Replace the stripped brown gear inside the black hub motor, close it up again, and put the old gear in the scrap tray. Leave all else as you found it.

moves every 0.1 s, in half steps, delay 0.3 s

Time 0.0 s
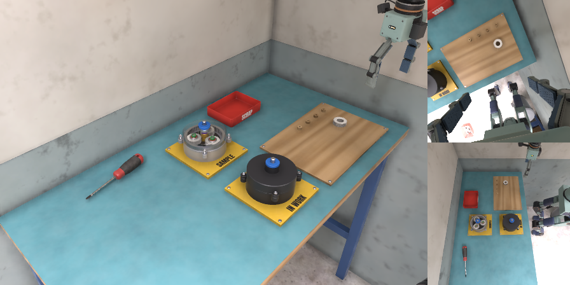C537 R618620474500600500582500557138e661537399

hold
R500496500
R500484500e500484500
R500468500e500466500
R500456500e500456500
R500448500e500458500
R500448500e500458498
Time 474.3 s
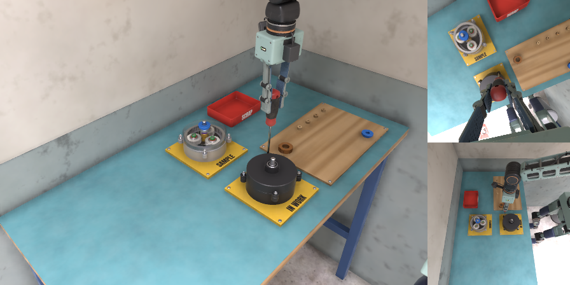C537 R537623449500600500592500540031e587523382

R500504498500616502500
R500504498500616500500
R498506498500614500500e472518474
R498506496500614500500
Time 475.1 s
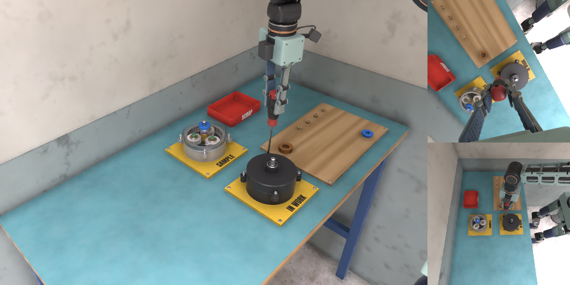C537 R538623449501600500527500404031e577529373

hold
R498496500
R498490500500494500500
R498490502500454502500
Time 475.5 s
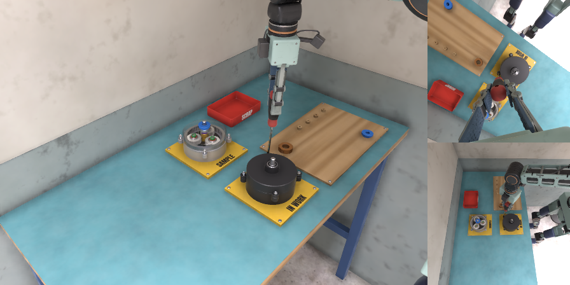C537 R538623448500600500508500400031e576530372

R500496502500410502500e520484514
R500498504502388500500
R500500502502386500500
R498498502500388500500
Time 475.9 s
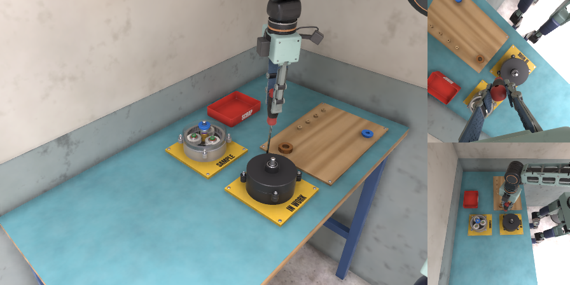C537 R538621449500600500541500409031e579528374

R498498502500386500500
R496500502500384500500
R498500500500388500500
R498498500502386500500e516492516
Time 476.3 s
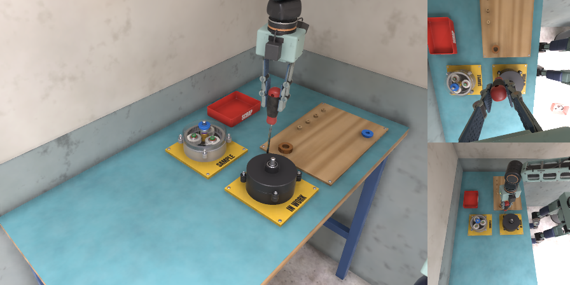C537 R538621449500600500596500471031e584524379

R496498500502388500500
R496500496500386500500
R498500498500386500500
R500500498500386500500
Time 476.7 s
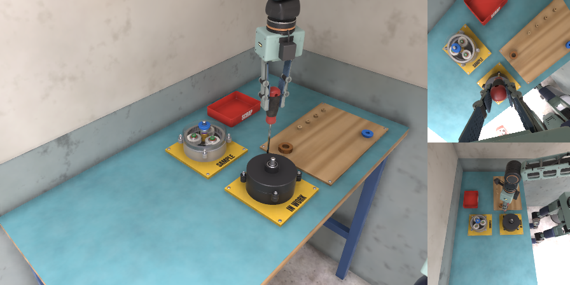C537 R537621449500600500585500553031e588523383

R498498498500386500500
R498498498500384500500
R500500496500386500500e512496510
R502500496502386500500
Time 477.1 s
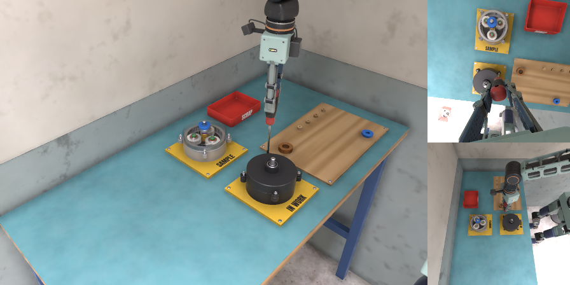C537 R536621449500600500516500599031e592521387

R502500496502386500500
R502500496500388500500
R502500496500386500500
R502500498500384500500
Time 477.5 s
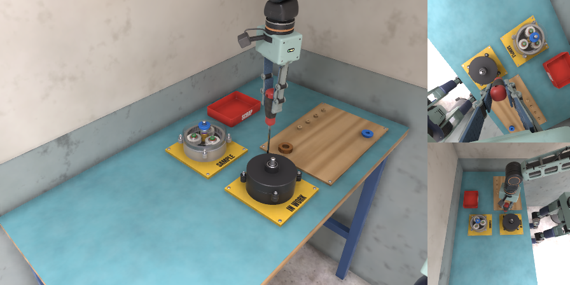C537 R537621448500600500435500576031e595520390

R504500498500394500500
R502500500500434500500
hold
R500500500500496500500
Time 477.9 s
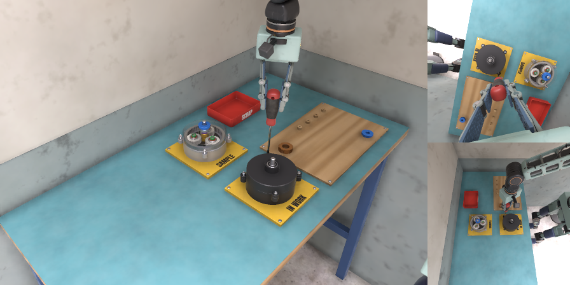C537 R537621447500600500400500504031e599520393

R500504500
R500508500
R500510500500508500500
R498508500500548500500
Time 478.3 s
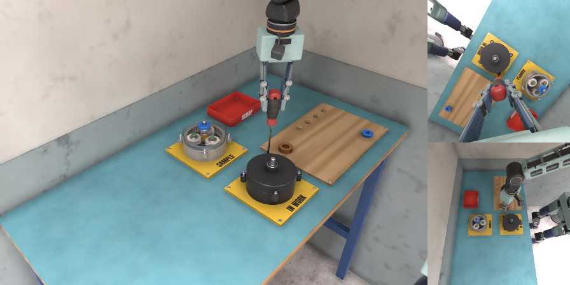C537 R537622447500600500400500493031e599520393

R498504500500590500500e482504484
R496504500500610500500
R496504502500616500500
R498504504498616500500
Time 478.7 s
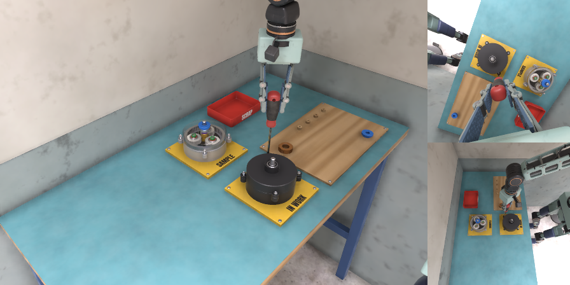C537 R537623448500600500404500526031e597520392

R498504504498614502500
R498504502500616500500
R498504502500614500500e478506480
R500504502500616500500
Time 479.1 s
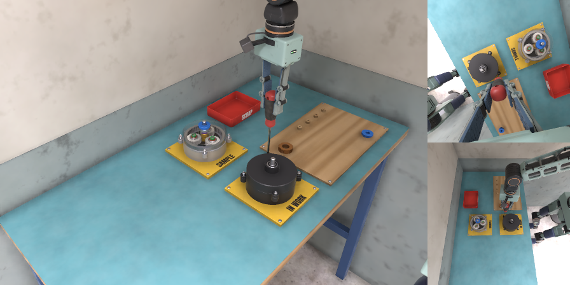C537 R537623448500600500457500590031e594521389

R500504502500618502500
R502504502500616502500
R502504502498616502500
R500504502498616500500e478510480
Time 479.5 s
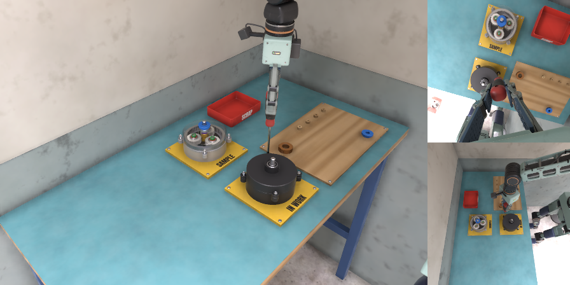C537 R537623449500600500539500592031e590522386

R500504500500614500500
R500504498500616500500
R502504498500614502500
R502506498500616502500
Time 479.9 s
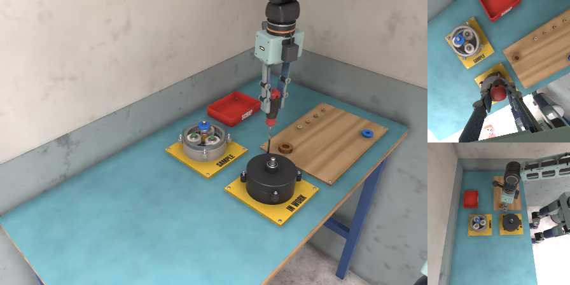C537 R537623449500600500595500530031e586524382

R500506498500616500500e472516474
R498506498500616500500
R498506496500618500500
R498506496500616502500
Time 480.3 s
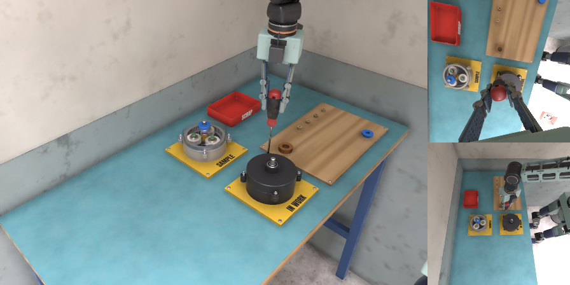C537 R538623449500600500586500449031e582526377

R498506496500610502500e472520474
R496504498500568500500
hold
R498504500500504502500
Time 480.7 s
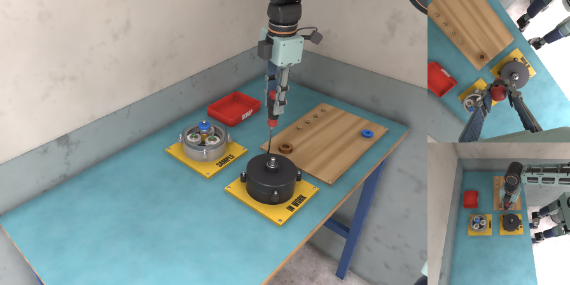C537 R538623448500600500519500402031e576530372

hold
hold
R496496500
R498490500500492502500
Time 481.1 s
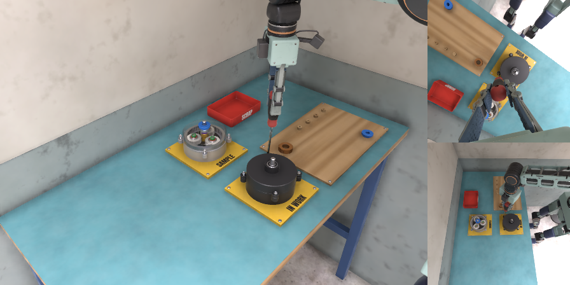C537 R538623448500600500508500400031e575531372

R498490500500454502500
R502494502502412502500
R500498504502390500500
R500500504500386500500
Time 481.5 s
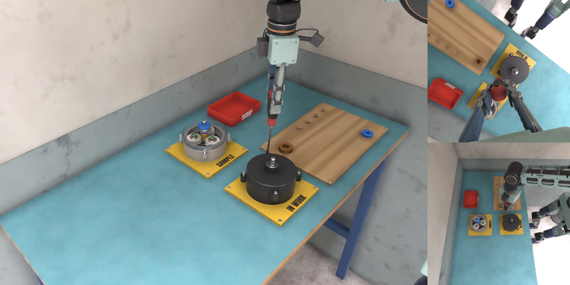C537 R538621448500600500522500402031e577529372

R498500504500386500500
R498500502500384500500e518490520
R498498500502386500500
R496500500502388500500
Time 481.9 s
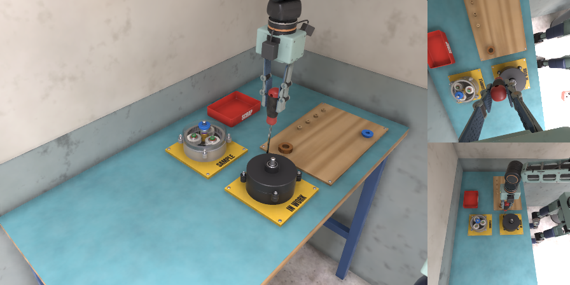C537 R538622449500600500587500451031e583525378

R498498500500388500500
R498500500500386500500
R498498498500384500500
R498498498502386500500
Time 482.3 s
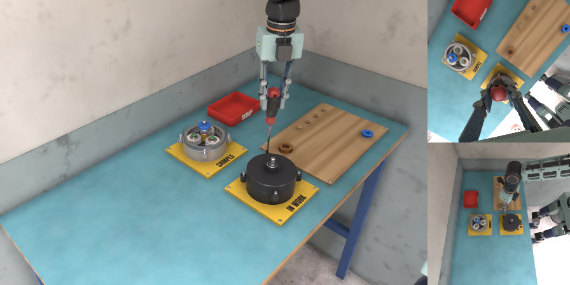C537 R537621449500600500594500533031e587523382

R498500498502386500500e512496512
R498500498500384500500
R498500496500386500500
R500498496500386500500
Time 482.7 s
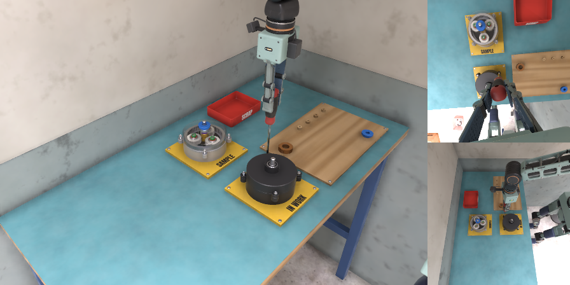C537 R537621449500600500536500593031e591522385

R502500496502386500500
R502500496502386500500
R502500496500386500500
R502500498500388500500
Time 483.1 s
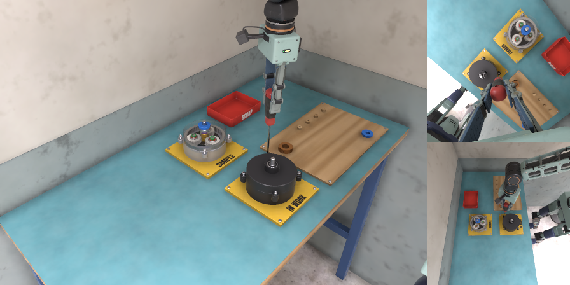C537 R536621448500600500454500589031e594521389

R504500498500386500500e512498510
R504500498500394500500
R502500498500434500500
R500500500500474500500
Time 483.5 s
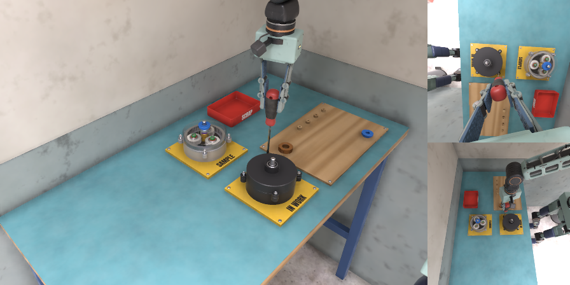C537 R537621447500600500403500522031e598520392

hold
R500502500
R500508500
R500512500500508500500
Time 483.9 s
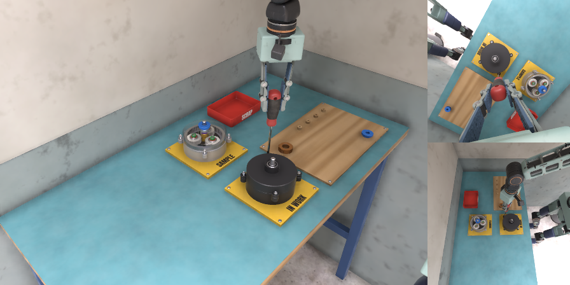C537 R537621447500600500400500493031e599520393

R498508500500548500500
R496504500498590500500
R496504502498610500500
R496504502498614500500
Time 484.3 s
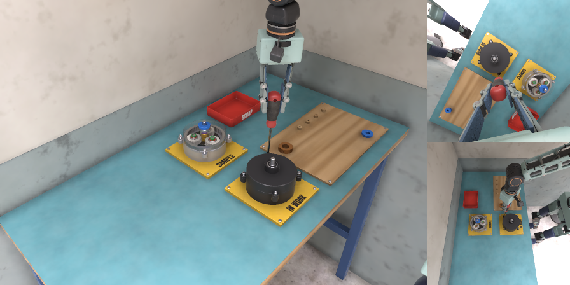C537 R537623447500600500400500507031e598520392

R498504502500616502500e480504482
R498504502500614500500
R498504502500616500500
R498504502500616500500
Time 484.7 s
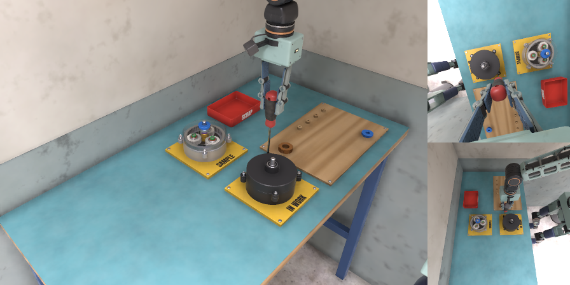C537 R537623448500600500439500579031e594521390

R500504502500616502500
R500504502498616502500
R500504502498614502500e478508480
R500504502500616500500
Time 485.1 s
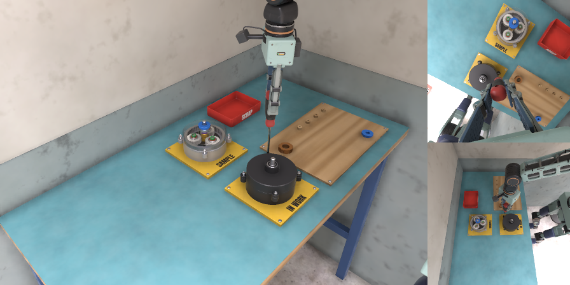C537 R537623449500600500520500598031e591522386

R500504500500616500500
R500504500500618502500
R502506500500618502500
R500506500500616500500
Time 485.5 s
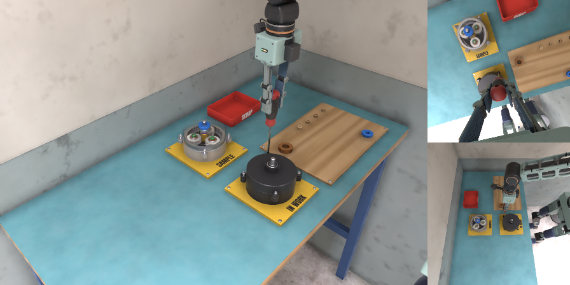C537 R537623449501600500586500550031e586524382

R500506498500616500500e476514476
R500506498500614502500
R500506496500616502500
R498506496500618502500e472518472
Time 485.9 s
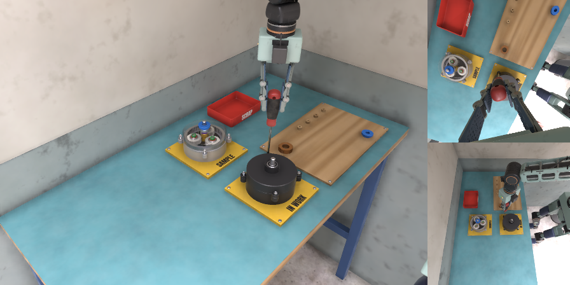C537 R538623449501600500595499467031e582526378

R496506496500616500500
R496506496500608500500
R496504498500570502500
hold
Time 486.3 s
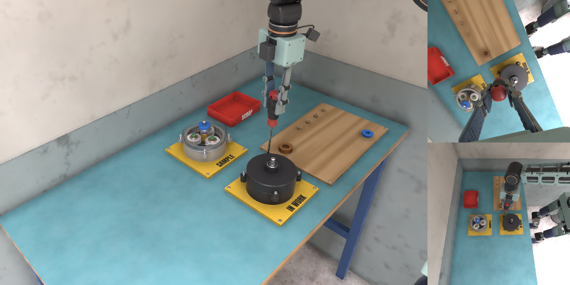C537 R538623449500600500537500407031e577529373

R498504500500504502500
hold
hold
R498496500
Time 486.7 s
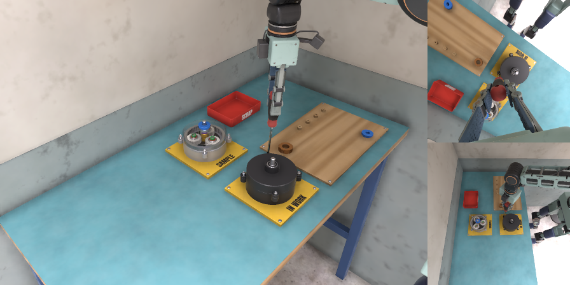C537 R538623448500600500507500400031e575531372

R496490500500492502500
R498490502500452502500
R500494502502410500500
R500498504502390500500
R500498502500388500500e520486520
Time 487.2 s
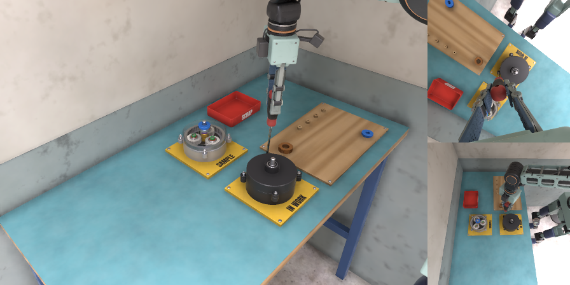C537 R538622448500600500522500402031e577529372

R500500502500386500500
R498500502500386500500
R498498502500388500500
R498500502500386500500
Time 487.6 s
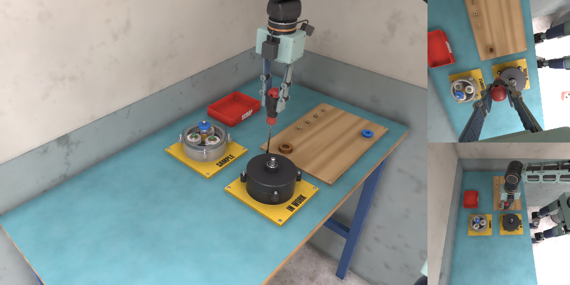C537 R538622449500600500588500452031e582526377

R498500500502384500500
R496498500502386500500
R498498498500386500500
R498500498500386500500e514494514
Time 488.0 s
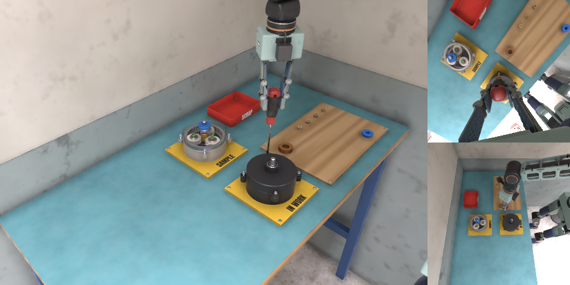C537 R537622449500600500594500533031e587523382

R498500498500386500500
R498500496500384500500
R500500498502386500500
R500500496502386500500
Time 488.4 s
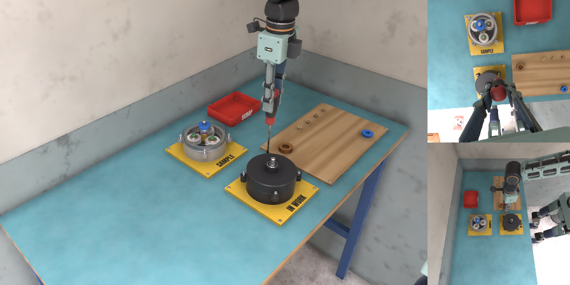C537 R536622449500600500536500593031e590522385

R500498496500386500500
R502498496500384500500
R502500498500388500500e512496510
R502500496500386500500
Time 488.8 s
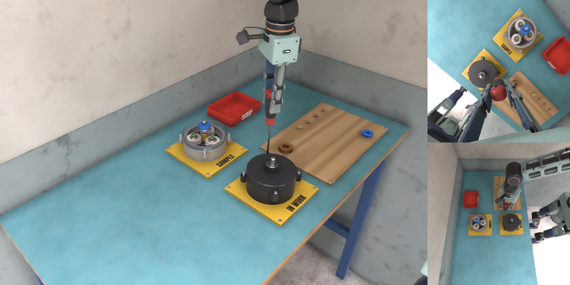C537 R536621448500600500453500588031e594521389

R502500496500386500500
R504500498502392500500
R504500500502434500500
R500500500500476500500
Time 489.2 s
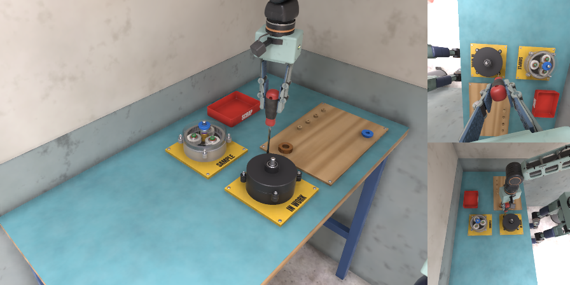C537 R537621447500600500403500522031e597520392

R500502500
R500504500
R500508500
R500510500500508500500
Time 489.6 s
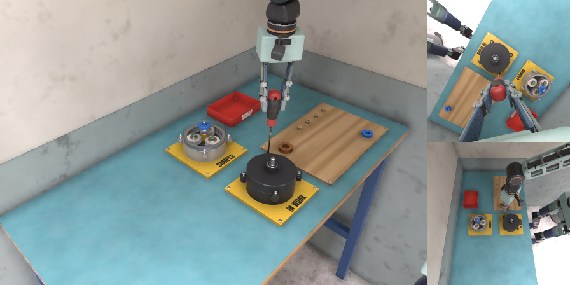C537 R537622447500600500400500493031e599520393

R498508500500548500500
R496504500498590500500
R496504502498610500500
R496504502498616500500e478506482
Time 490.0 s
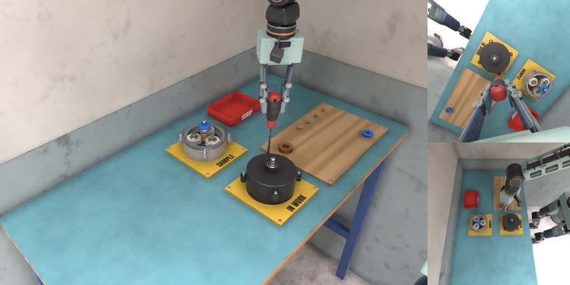C537 R537623447500600500400500508031e598520392

R498504502500618502500
R498504502500614500500
R498504502500616500500
R498504504498616502500
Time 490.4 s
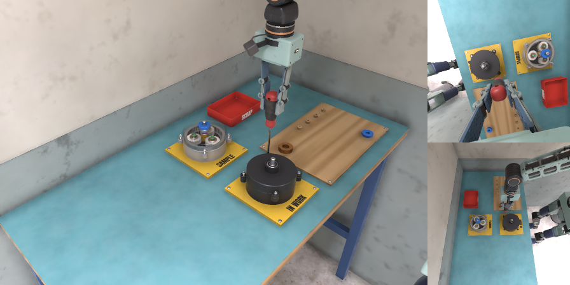C537 R537623448500600500438500579031e594521389

R500504502500618502500
R498504502500614500500e478508478
R500504502500616500500
R500504502500616502500
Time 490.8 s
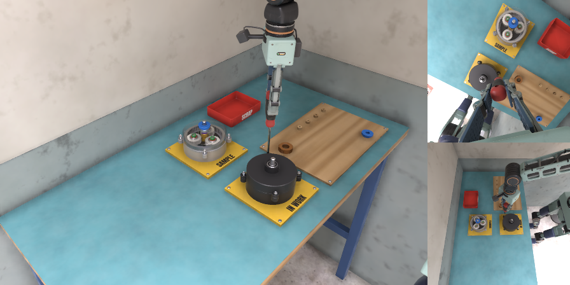C537 R537623449500600500519500598031e591522387

R502504500500616502500
R500504500500614502500
R500506500500614500500e476512476
R500506500500618500500
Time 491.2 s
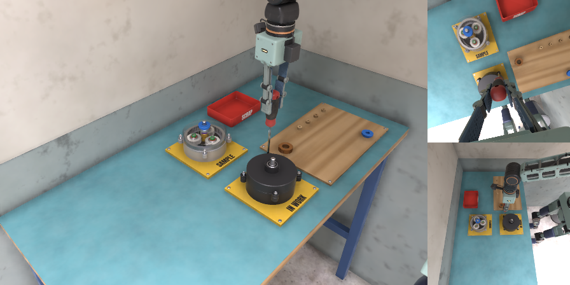C537 R537623449500600500587500549031e587523383

R500506498500618502500
R500506498500616502500
R498506498500614502500e472518474
R498506498500614500500
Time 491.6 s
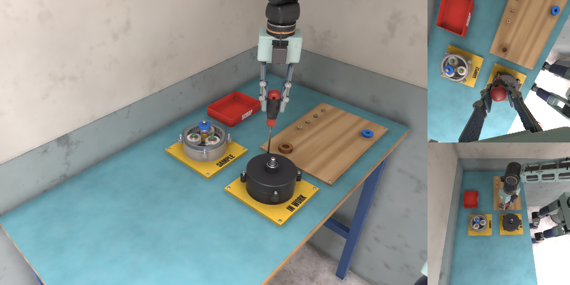C537 R538623449500600500594500466031e582526378

R496506496500616500500
R498506496500608502500
R498504498500568502500
hold
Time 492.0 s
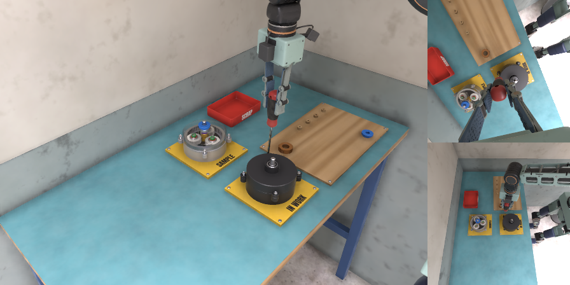C537 R538623449501600500537499407031e576530373

hold
hold
R498496498
R498490500500494502500
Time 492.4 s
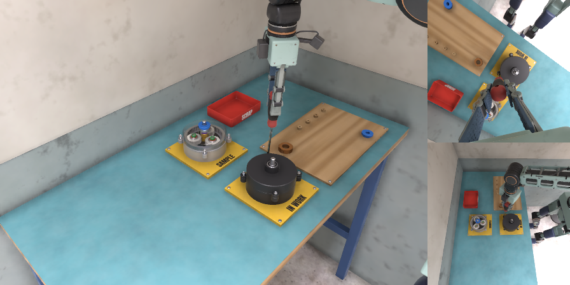C537 R538623448501600500508500400031e574531372

R498490500500454502500
R500494502500410500500e520484514
R500498504502390500500
R498500504502388500500
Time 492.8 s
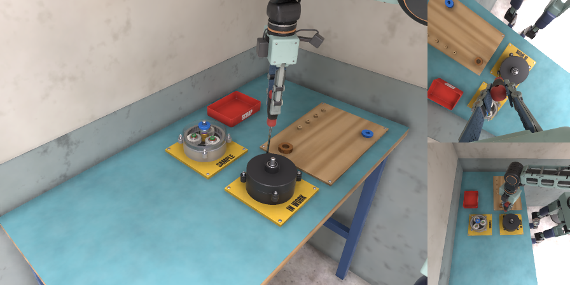C537 R538622448500600500522500402031e576530372

R500500502500386500500
R498498502500384500500
R498498502500386500500
R498500500500388500500e518490518
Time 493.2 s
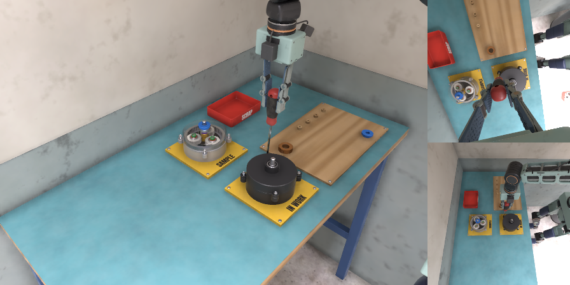C537 R538622449500600500587500451031e581526377

R498500500500386500500
R498500500500386500500
R498498500500386500500
R498498498500388502500
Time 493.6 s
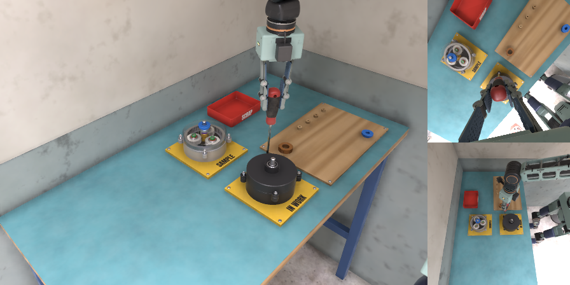C537 R537622449500600500594500533031e586524381

R498500496500386502500e516494512
R498500496502384500500
R498500496502384500500
R500498498500386500500
